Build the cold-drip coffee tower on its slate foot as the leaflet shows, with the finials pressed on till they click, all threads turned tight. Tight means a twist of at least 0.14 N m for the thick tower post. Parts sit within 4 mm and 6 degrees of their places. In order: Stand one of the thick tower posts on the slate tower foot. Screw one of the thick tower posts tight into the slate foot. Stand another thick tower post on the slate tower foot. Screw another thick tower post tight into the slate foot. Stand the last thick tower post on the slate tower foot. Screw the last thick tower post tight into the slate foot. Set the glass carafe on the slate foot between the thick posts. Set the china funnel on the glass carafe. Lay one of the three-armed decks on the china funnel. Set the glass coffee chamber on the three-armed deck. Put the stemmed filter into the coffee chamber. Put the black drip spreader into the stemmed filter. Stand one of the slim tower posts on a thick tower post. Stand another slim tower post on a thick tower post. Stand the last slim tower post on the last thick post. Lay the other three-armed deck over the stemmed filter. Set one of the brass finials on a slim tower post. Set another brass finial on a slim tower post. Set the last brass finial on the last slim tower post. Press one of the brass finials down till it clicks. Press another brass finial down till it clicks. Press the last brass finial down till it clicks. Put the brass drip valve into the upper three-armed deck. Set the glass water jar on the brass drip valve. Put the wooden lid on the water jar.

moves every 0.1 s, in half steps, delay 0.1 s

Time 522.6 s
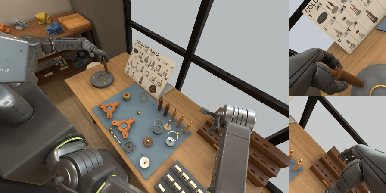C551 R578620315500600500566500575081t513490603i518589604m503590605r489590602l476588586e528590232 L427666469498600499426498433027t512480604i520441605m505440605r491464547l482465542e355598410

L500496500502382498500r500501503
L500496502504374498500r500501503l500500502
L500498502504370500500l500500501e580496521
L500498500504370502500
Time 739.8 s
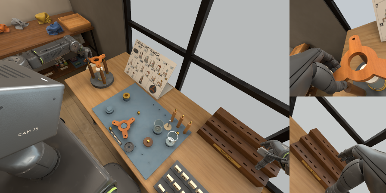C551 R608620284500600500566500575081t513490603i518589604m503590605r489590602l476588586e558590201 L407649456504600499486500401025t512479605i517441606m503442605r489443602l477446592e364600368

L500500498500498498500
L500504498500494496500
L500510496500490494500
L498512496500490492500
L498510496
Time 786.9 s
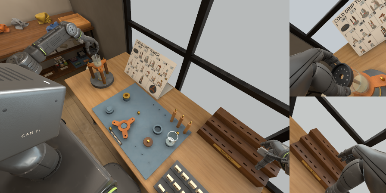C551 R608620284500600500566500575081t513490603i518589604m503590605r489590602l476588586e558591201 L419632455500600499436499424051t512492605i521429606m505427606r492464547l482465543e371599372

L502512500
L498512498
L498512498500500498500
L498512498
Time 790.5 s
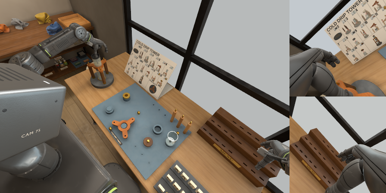C551 R608620283500600500566500575081t513490603i518589604m503590605r489590602l476588586e558591201 L439631445500600499433500425066t513500604i520421606m505421606r492466555l482467547e373599374

L617514436500506500500l500500501e540498519
L617518434500508500500l500500501e544498521
L615520432l501500502e550498523
L613522432500506498500e554504523
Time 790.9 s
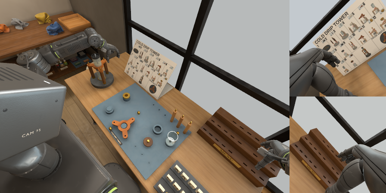C551 R608620283500600500566500575081t513490603i518589604m503590605r489590602l476588586e558591201 L462634432499600500430500428066t513500604i520421606m505421606r492466556l482467549e380599377

L613522430498506498500e560506523
L611524430498506498500e568506523
L611522428500506500500e572504521
L609524424500506500500e576504519
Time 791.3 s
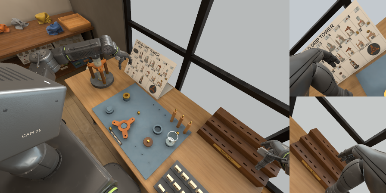C551 R608620283500600500566500575081t513490603i518589604m503590605r489590602l476588586e558591201 L480638422500600499428499430066t513500604i520421606m505421606r492466556l482467550e391600381

L609522422500506500500e582506517
L607522420500508498500e586506513
L605522419e588506511
L603522417500506498500
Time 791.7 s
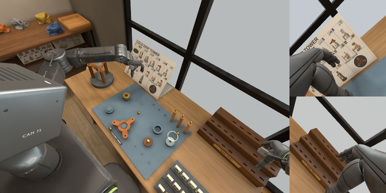C551 R608620283500600500566500575081t513490603i518589604m503590605r489590602l476588586e558591201 L499642408500600499426499433066t513500604i520421606m505421606r492466556l482467550e406600384

L601522415500506500500
L599522413500506500500
L597522413500506500500
L595522411500506498500e598508483
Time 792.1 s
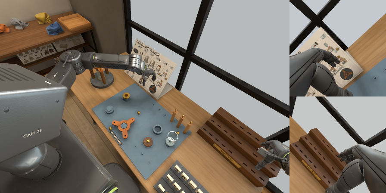C551 R608620283500600500566500575081t513490603i518589604m503590605r489590602l476588586e558591201 L519647392499600499423499436066t513500604i520421606m505421606r492466556l482467550e423602383

L595522409500506498500
L593522409500506498500
L593524409500506500500
L593526409500506500500
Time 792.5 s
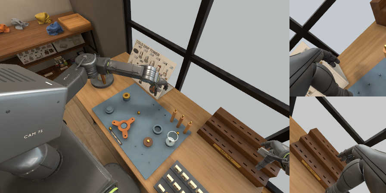C551 R608620283500600500566500575081t513490603i518589604m503590605r489590602l476588586e558591201 L534651378499600499421499438066t513500604i520421606m505421606r492466556l482467550e441604378

L593526409502506498500e599512447
L587528413500506498500
L571528429
L549526447500504498500
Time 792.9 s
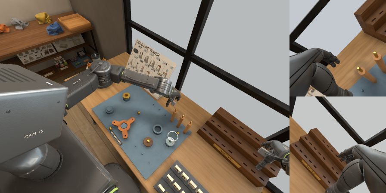C551 R608620283500600500566500575081t513490603i518589604m503590605r489590602l476588586e558591201 L551656362499600499419498441066t513500604i520421606m505421606r492466556l482467550e457607369

L526518472
hold
L500502498
hold
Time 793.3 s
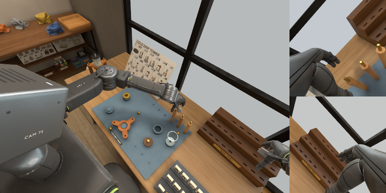C551 R608620283500600500566500575081t513490603i518589604m503590605r489590602l476588586e558591201 L554658359499600499419499442066t513500604i520421606m505421606r492466556l482467550e461608366

hold
hold
hold
L494498502
hold
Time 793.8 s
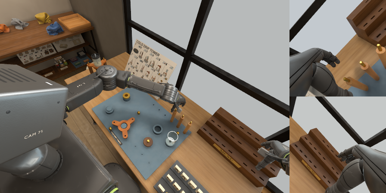C551 R608620283500600500566500575081t513490603i518589604m503590605r489590602l476588586e558591201 L554658359499600499419499442066t513500604i520421606m505421606r492466556l482467550e461609366

hold
hold
hold
L496516500t500494500i500505500m500505500
L496536502t500489500i500510500m500511500
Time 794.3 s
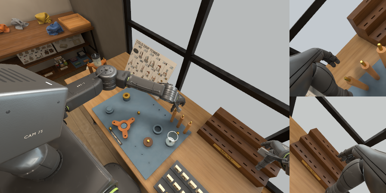C551 R608620283500600500566500575081t513490603i518589604m503590605r489590602l476588586e558591201 L553658360500600499419499442066t513500604i520421606m505421606r492466556l482467550e460609366

L496558502t500488500i500511500m500512500
L496568500t500489500i500511500m500512500
L496566500t500496500i500502500m500502499r500500499e502530490
L496556500t501484498i499508499m500508498r500500498l500500499
